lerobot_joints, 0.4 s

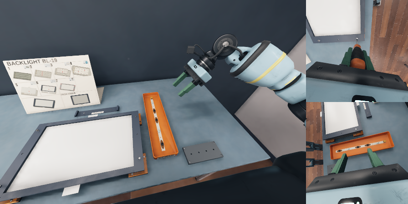R joints 106 53 -67 96 -65 78 133, 521 -190 214, 1 65 -76, 100 0 1, 62. L joints 127 98 -82 123 100 -107 -80, 315 484 203, 1 -1 -100, -96 27 -1, 29. Torso joints 428. Base. Head -10 45. Camera 183 -14 490, 70 -13 -70, -18 -98 0
{"right_j1.pos": 105.5, "right_j2.pos": 52.6, "right_j3.pos": -67.1, "right_j4.pos": 96.3, "right_j5.pos": -64.7, "right_j6.pos": 78.2, "right_j7.pos": 133.1, "right_grip.pos": 56, "left_j1.pos": 126.5, "left_j2.pos": 98.3, "left_j3.pos": -81.8, "left_j4.pos": 122.8, "left_j5.pos": 99.8, "left_j6.pos": -107.3, "left_j7.pos": -79.9, "left_grip.pos": 26, "t1.pos": 427.6, "forward.pos": 0.0, "left.pos": 0.0, "turn_left.pos": 0.0, "pan.pos": -10.2, "tilt.pos": 44.7}

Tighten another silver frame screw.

{"right_j1.pos": 105.5, "right_j2.pos": 52.6, "right_j3.pos": -67.1, "right_j4.pos": 96.1, "right_j5.pos": -64.7, "right_j6.pos": 78.2, "right_j7.pos": 133.0, "right_grip.pos": 56, "left_j1.pos": 124.8, "left_j2.pos": 89.7, "left_j3.pos": -77.5, "left_j4.pos": 127.3, "left_j5.pos": 104.3, "left_j6.pos": -107.7, "left_j7.pos": -32.8, "left_grip.pos": 0, "t1.pos": 427.7, "forward.pos": -0.1, "left.pos": 0.1, "turn_left.pos": 0.0, "pan.pos": -10.2, "tilt.pos": 44.7}
